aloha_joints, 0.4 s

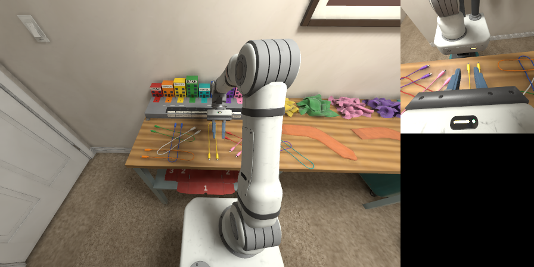R joints -8 27 105 6 98 7, 400 73 96, -77 0 -64, 1 100 -1, 30. Torso joints 350. Base. Camera 2 152 578, 65 1 -76, 2 -100 0
[-0.142, 0.473, 1.830, 0.108, 1.709, 0.123, 0.27, 0.350, 0.000, 0.000, 0.000]

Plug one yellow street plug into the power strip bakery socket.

[-0.212, 0.558, 1.862, 0.188, 1.698, 0.159, 0.27, 0.350, 0.000, 0.000, 0.001]
